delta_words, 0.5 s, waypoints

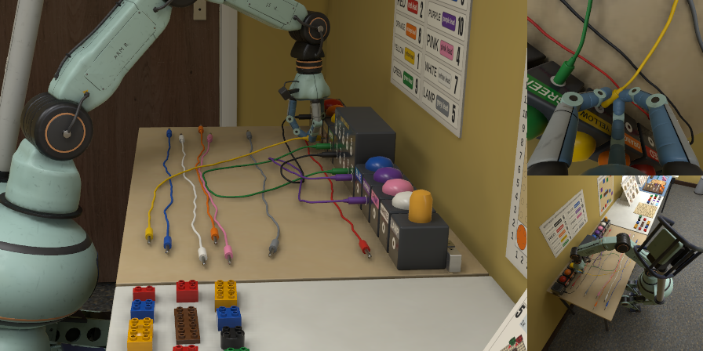R 115 510 1981, 4 100 0, -32 1 95, 8, tips 0 -14 146, 9 9 144, -3 8 142. Base. Camera 1292, 0 29 96, 100 -1 0

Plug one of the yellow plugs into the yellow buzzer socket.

R right 16 up 2 away 2 tipaway 2 tipright 14 open 17t500529480i471479474m521480478 B500500500
